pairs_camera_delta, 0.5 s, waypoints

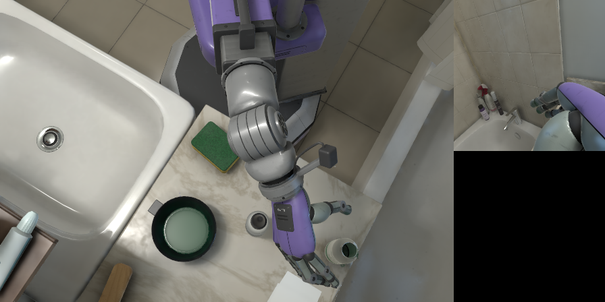R 172 147 695, 74 33 58, -25 94 -22, 93, tips 15 -10 122, 22 104 119, 4 105 123, -13 106 119, -28 102 98. Camera 911, -1 -25 -97

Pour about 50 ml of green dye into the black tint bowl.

done
